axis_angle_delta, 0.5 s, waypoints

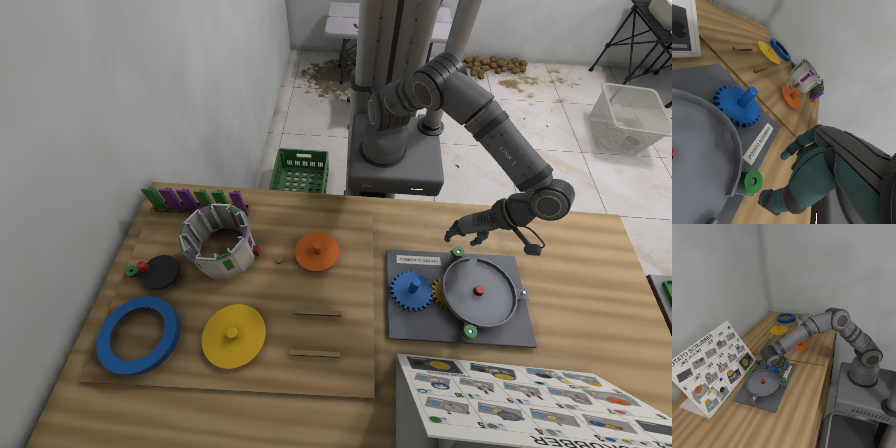R 427 176 934, -6 0 -100, -9 -100 0, 29, tips 12 10 104, 13 68 105, 6 36 62. Base. Camera 830 -87 1621, -53 -4 -85, -8 100 0

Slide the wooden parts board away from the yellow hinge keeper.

position: -1.1 -4.5 1.3; rotation: 0.02 0.67 0.75 25.5; gripper: 3.0; thumb: 0.0 0.0 0.0; index: 0.0 0.0 0.0; middle: 0.0 0.0 0.0
base: 0.0 0.0 0.0
